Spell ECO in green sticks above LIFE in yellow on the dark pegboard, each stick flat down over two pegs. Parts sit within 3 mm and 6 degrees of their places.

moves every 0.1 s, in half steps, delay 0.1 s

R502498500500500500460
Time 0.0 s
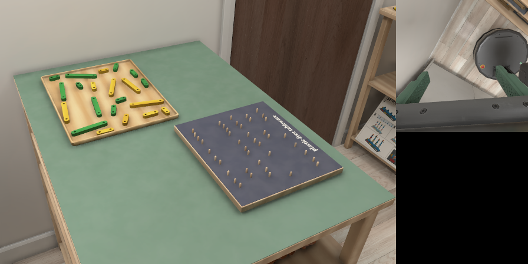C537 R294610466500600500592500460110e340509397

R508500501500498500460
R516504505500498500460
R539512517500494500500
R570522531500486500500
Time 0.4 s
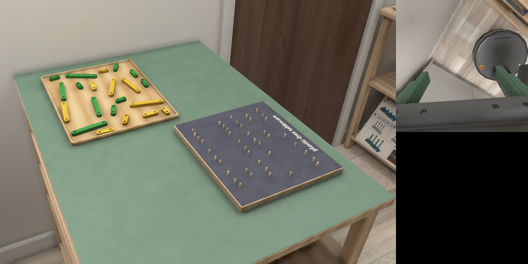C537 R296611467500600500592500461099e340509397

R593528542500482500460
R605532547500480500460
R610532551500480500474
R610532551502480500500
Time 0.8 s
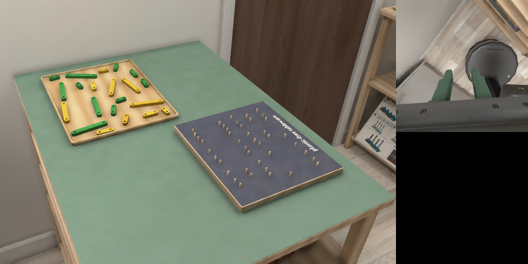C537 R317617476500600499597500474023e344509402

R610534551502478500500
R612534551500478498500
R612532551500478498500
R612532551502480498500
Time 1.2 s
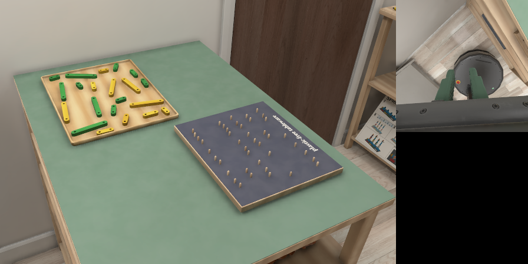C537 R341625488500600499600500490023e348512412

R610534551502480500500
R610534551502478500500
R612532551502478498500
R612532551500478498500
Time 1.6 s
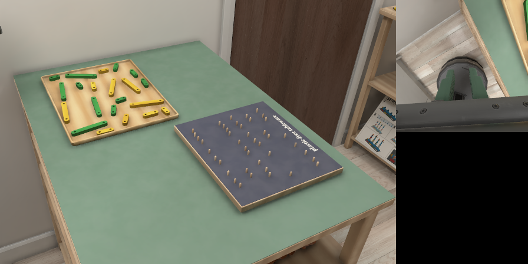C537 R365633499499600500600501507023e355517424

R610532551500480498500
R610534549502480500500
R603530545502480500500
R595528542502482498500
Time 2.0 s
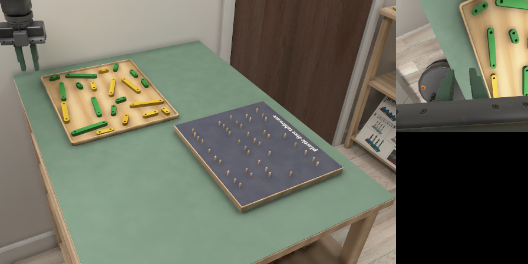C537 R389640511499600500597501523023e365525438

R570520531502486498500
R539512517500492498500
R517502507
hold
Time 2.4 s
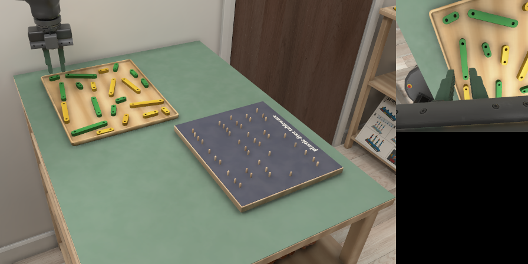C537 R402644517500600499595500531023e373532446

R500498500502500500500
hold
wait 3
R500496496
hold
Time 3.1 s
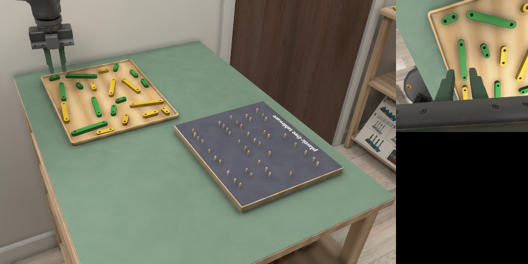C537 R403644517500600500595500531023e374532447

hold
hold
R498512500
R498526504
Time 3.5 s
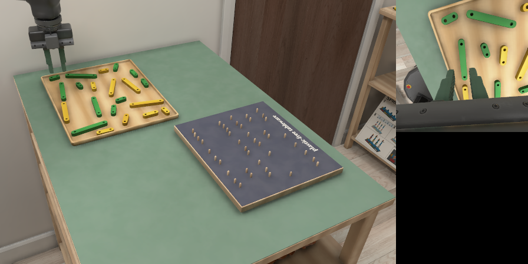C537 R403644517500600500595500531023e373532446

R499536510
R497542514
R497546512500498500500
R498548506
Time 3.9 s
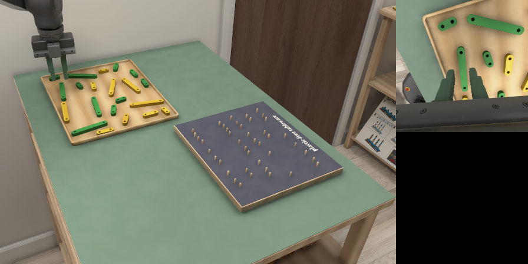C537 R402653520500600500595500531023e374536451

R500540500
R500530498
R500514498
R500504498
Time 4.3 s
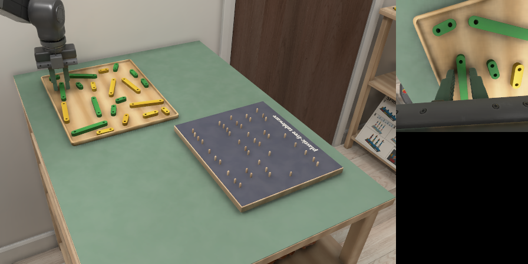C537 R402661520500600500595500532023e374541455

hold
R500498498500500500476
hold
R500500498
hold
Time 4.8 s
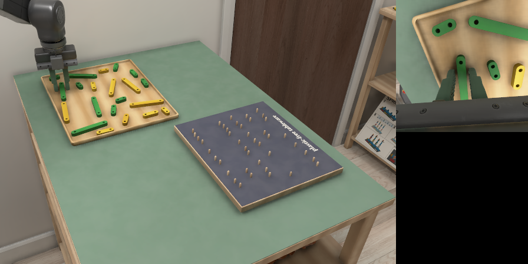C537 R402661520500600500595500532013e374542456

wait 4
R500480498
R502460498
R507450491500502500500
R521454483500506500500
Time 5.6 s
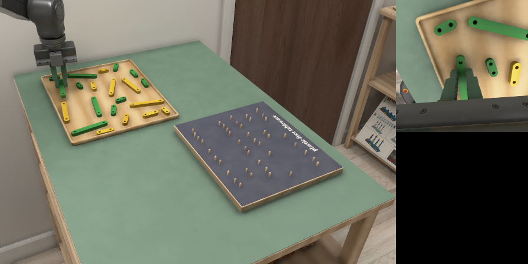C537 R402657520500600500595500532012e374539454

R548464465500514500500
R576472445500522500500
R594484431500528500500
R601492425500530500500
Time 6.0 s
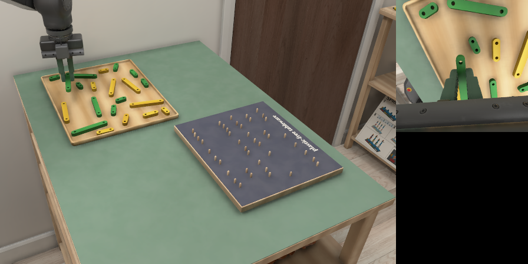C537 R412649513500600500598500522012e379534447

R603498425500530500500
R603498425500530500500
R601500425500530498500
R601498425500530498500
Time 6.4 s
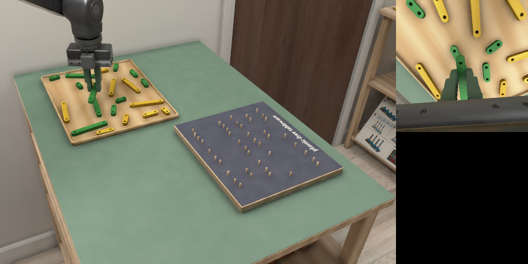C537 R435649497499600500600501499012e391531440

R601498425498530500500
R603498425498530500500
R603500425500530498500
R601498425500530498500
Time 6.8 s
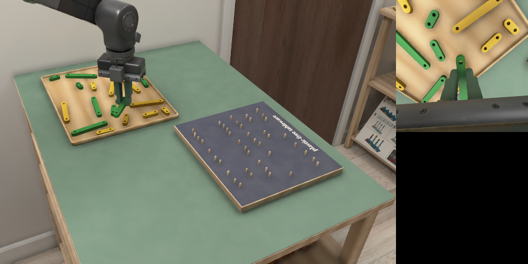C537 R458649480499600500597501476012e403532433

R601498425500532498500
R601498425500530500500
R601498425500530500500
R601498425500530498500
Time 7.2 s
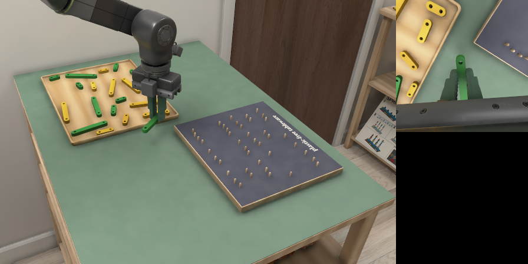C537 R481649464499600500589501454012e416535426

R599500427500530498500
R599498427498530498500
R599498425498530500500
R601498425500530500500
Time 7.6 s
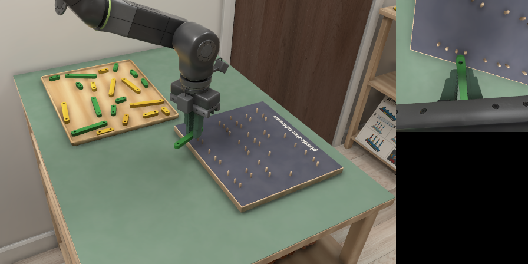C537 R504649448500600500576500435012e430542420

R601500425500530498500
R597500427500530498500
R592504432500528498500
R580510440500524498500
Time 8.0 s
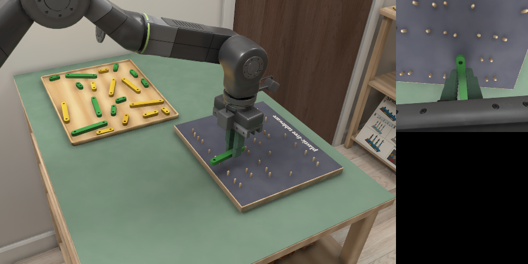C537 R527649431499600500558500419012e444553412

R551516460500516498500
R525516480500508500500
R508508493
R500502498
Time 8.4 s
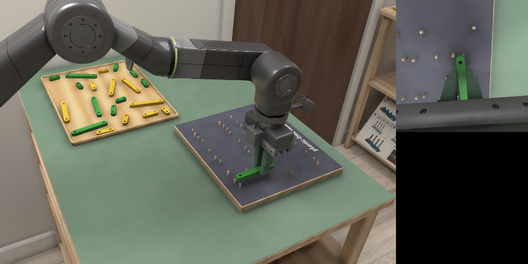C537 R539652422500600500547500412012e452564408

R498496500500500498500
hold
hold
hold
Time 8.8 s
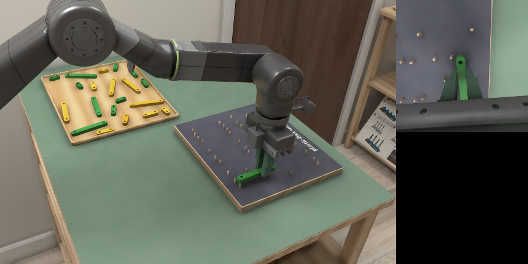C537 R540653422500600500547500412012e452565408

hold
R496498498
hold
hold
R496498500
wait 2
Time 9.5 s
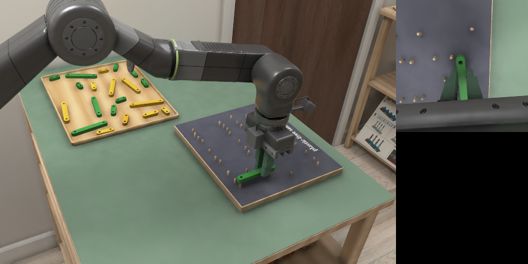C537 R540653422500600500547500412012e452565408

R498502498
R498508496500502500500
R498512496
R498514498
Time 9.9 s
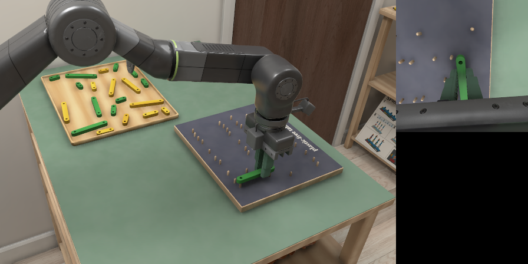C537 R540654422500600500547500412012e452565408

R496514500
R496514500
hold
R498502500
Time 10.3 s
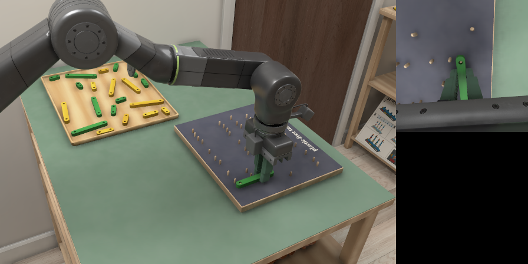C537 R539657421500600500546500411012e453566408

hold
hold
R498498498500500500511
hold
hold
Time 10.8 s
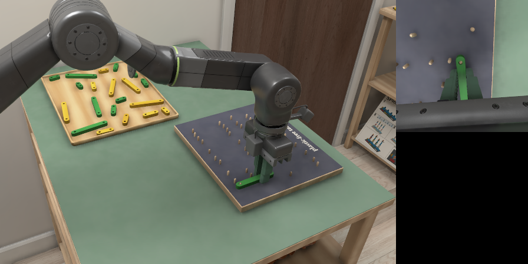C537 R539658422500600500546500411014e453567408

hold
R498488500
R498470500
R492462503
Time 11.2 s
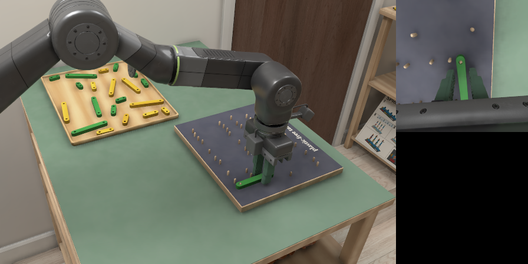C537 R540656422500600500546500411023e453567408

R484470507502496500500
R467478522500488500500
R441482542500478500500
R420486558500472500500
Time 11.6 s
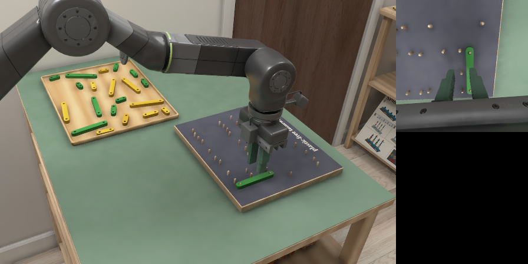C537 R535651425500600500552500415023e450561409

R408492564500468500500
R404496569500464500500
R403498571500464500500
R403498571500466500500
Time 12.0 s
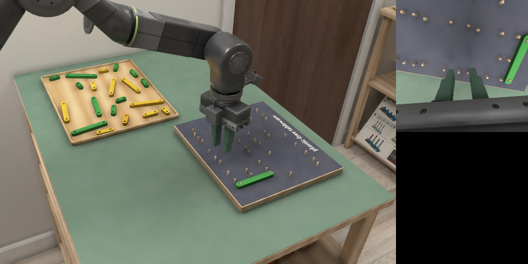C537 R515649440500600500572500431023e438548415

R405498571500466500500
R405498571500464500500
R405498571500464502500
R402498569502466502500
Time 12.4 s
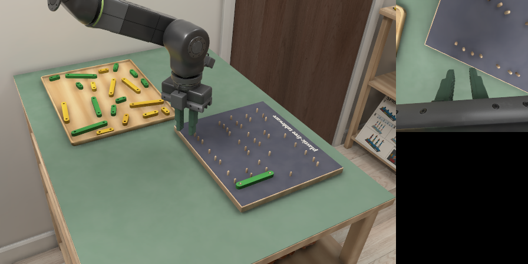C537 R494650456500600499588499452023e425540423

R402498569502466500500
R402496569500464500500
R405498571500464500500
R405498571500466500500
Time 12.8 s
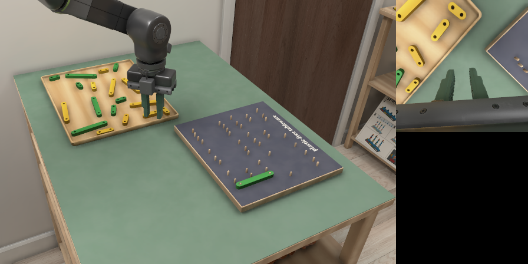C537 R473649472500600500598500478023e413535429

R402500569500466502500
R408504566500466502500
R416508562500470500500
R435514547502476500500
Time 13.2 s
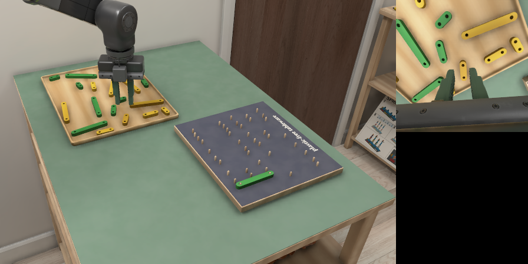C537 R452650487500600499600500504023e402533436

R462518527502486500500
R483516511500494502500
hold
hold
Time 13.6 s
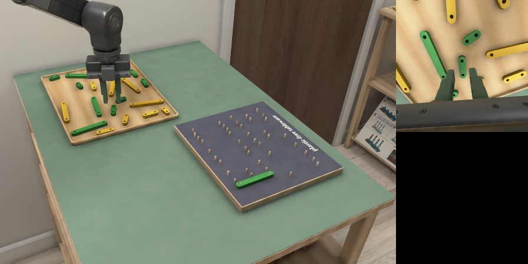C537 R445654493500600499599500513023e397534441

hold
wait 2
R500500498
hold
hold
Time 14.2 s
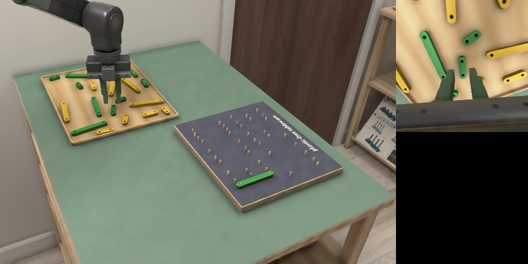C537 R445654493500600500599500513023e397535441

R500498498
hold
R500500498
R498514498500504500500
R498530498500506500500
R498534500
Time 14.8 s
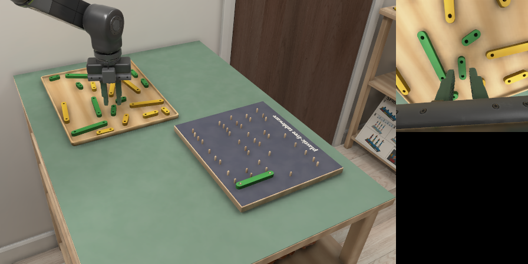C537 R445656492500600500599501511023e398535441

R498528498
R498514498
hold
hold
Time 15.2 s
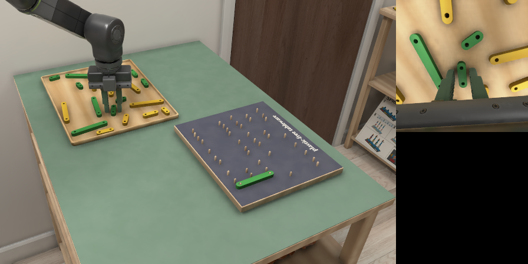C537 R445661492500600500599501510023e399538444

R500500498500500500476
hold
hold
hold
hold
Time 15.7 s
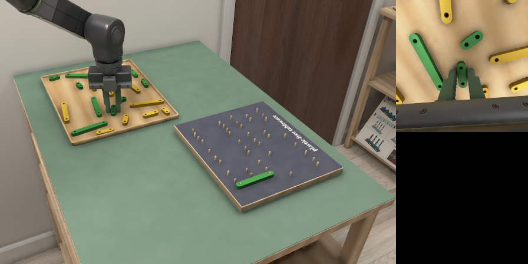C537 R445661492499600500599501510013e399538444

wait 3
R498478498
R500458498
R505452492
R517458483500498500500
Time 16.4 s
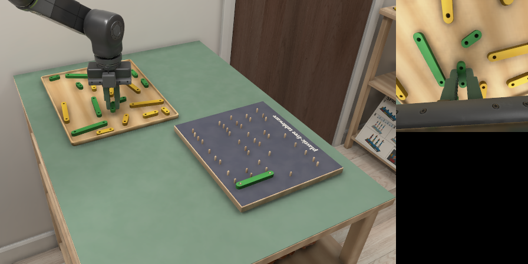C537 R445657492500600500599501510012e398536442

R540464463500494500500
R562472442500492500500
R577484427500490500500
R585492420500488498500
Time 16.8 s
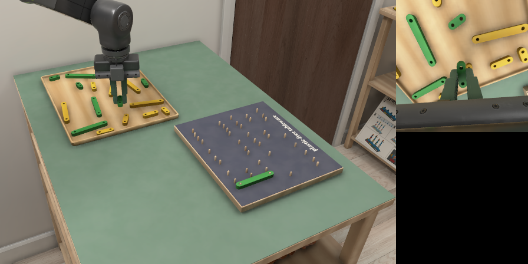C537 R453649485499600500599501514012e401532435

R587498418500488498500
R585498420500488500500
R585500420500488500500
R585498418500486498500
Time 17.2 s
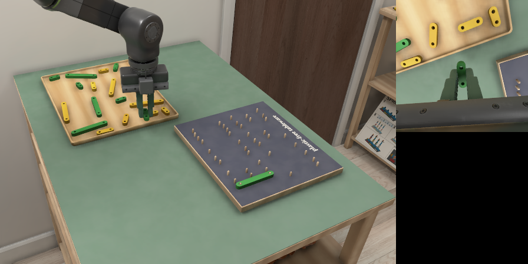C537 R473649467499600500597501523012e412533427

R587498420500486498500
R585498420500488498500
R585500420500488498500
R585498420500488500500
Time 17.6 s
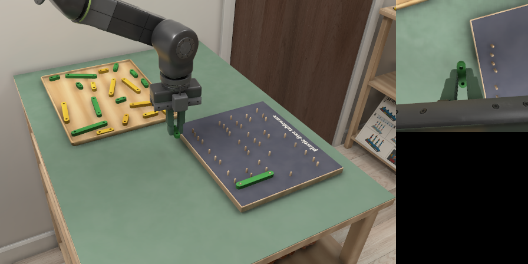C537 R492649449500600500594500533012e423536420

R585500420498488500500
R583500420498488498500
R577504427500490498500
R568510435500490498500
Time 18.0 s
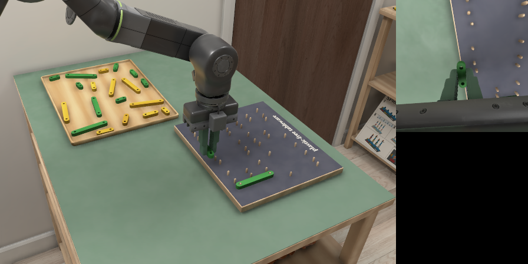C537 R512649432499600500591501542012e435542412

R545514457
R521514479500496500500
R505508492
hold
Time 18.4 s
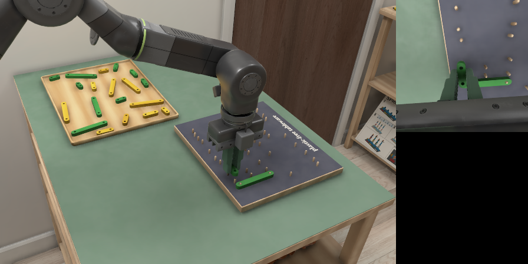C537 R522652422500600500588500547012e442549408

hold
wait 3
R496498500
hold
hold
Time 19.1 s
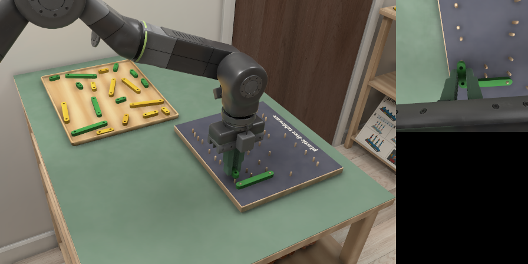C537 R522653422500600500588501547012e442549408

hold
R498504498
R498508498
R498512498
R498514498
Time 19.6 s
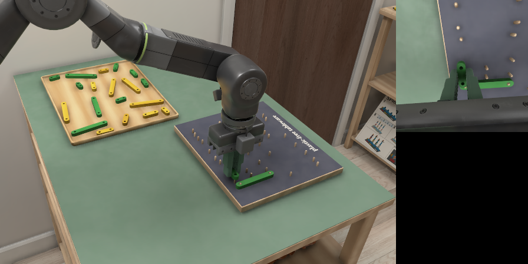C537 R523654422500600500588501547012e443550408

R498514500
R498512500
R498508500
hold
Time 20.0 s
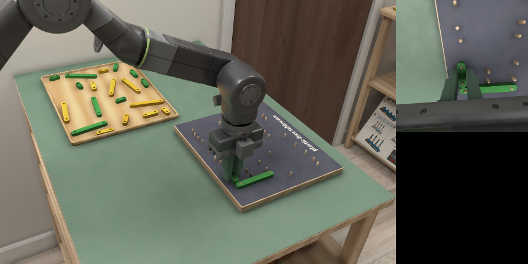C537 R523658422499600500588501547012e444551408

hold
R498498498500500500511
hold
hold
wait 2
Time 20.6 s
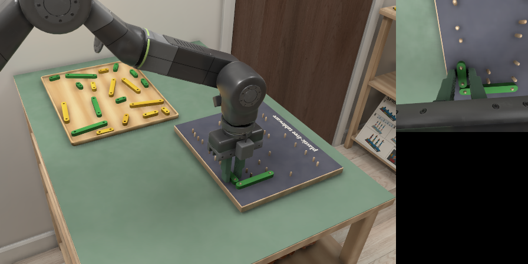C537 R523658422499600500588501547023e444552408

hold
R498496500
R498480500
R496464500500502498500
R486464503500506498500
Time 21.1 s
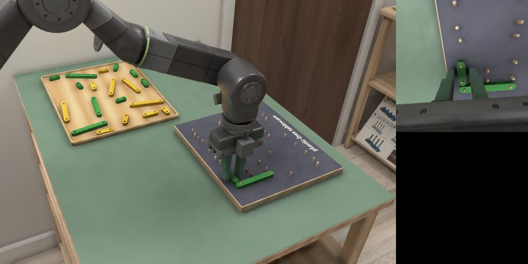C537 R523655422500600500588500547023e444551408

R473474512500510500500
R446482528500524500500
R415484544500538500500
R394488555500546500500
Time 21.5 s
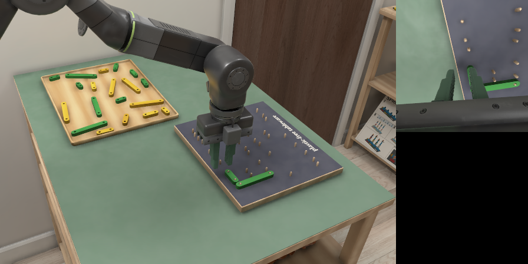C537 R514650426500600500594500534023e438544409

R386494560500552500500
R384498562502554500500
R382498562502554500500
R382498562500554502500
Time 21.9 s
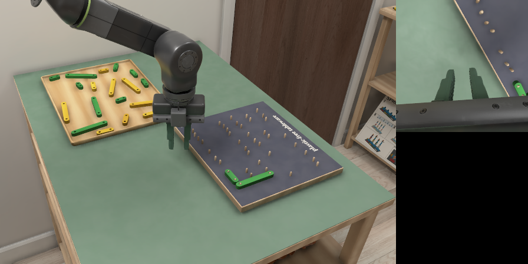C537 R489649440501600500600499495023e423533414

R382498562500554502500
R382500562500554500500
R382498562500554500500
R382498560500554502500
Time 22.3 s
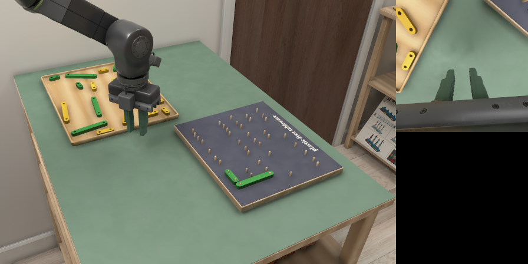C537 R463650454501600500589499455023e408526420

R384500560502554502500
R394506557502550500500
R407512548500544500500
R436516532500530502500
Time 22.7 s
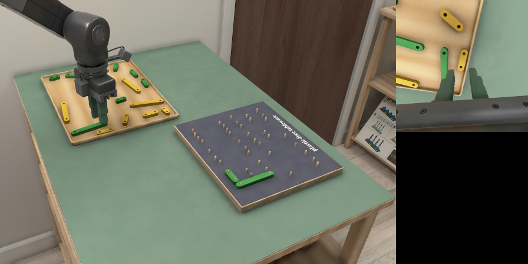C537 R439651467501600500566499425023e394523425

R467518516502514502500
R488512507502506502500
hold
R500498498500500500500
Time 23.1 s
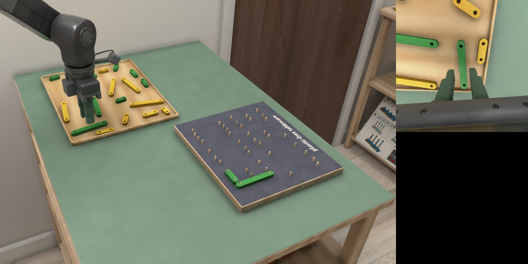C537 R432654470500600500557500418023e391523429

hold
R500502498
R500516498
R500530498500502500500
R500532498
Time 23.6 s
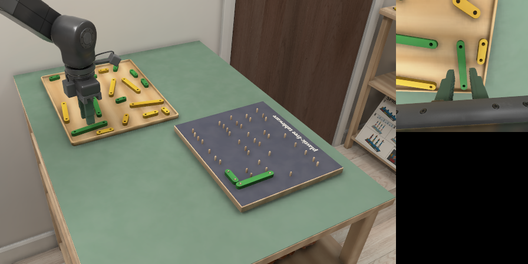C537 R433655470500600500557500418023e391524430

R500528498
R500516498
hold
hold
